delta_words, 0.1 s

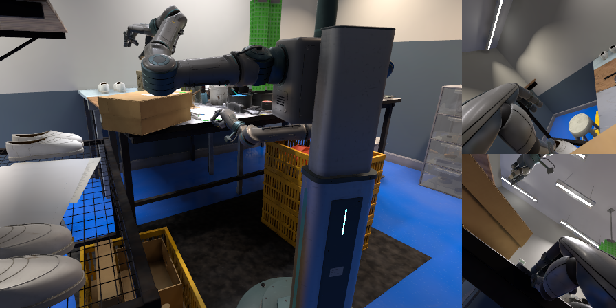R -75 277 1295, -65 34 68, -24 -94 25, 0, tips 15 42 121, 23 53 121, 6 54 122, -9 30 74, -17 31 65. L -375 -20 1190, -53 81 23, 74 58 -33, 59, tips 15 -10 122, 24 -85 123, 6 -85 123, -9 -31 79, -18 -32 70. Camera 1083, 0 32 95, 100 -1 0

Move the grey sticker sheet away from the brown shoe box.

R right 2 up 15 tipnear 1 tipright 1t502514493i499494498m499494497r500499496l501500496 L open 1t500500500i500500500m500500500r500500499l500500501
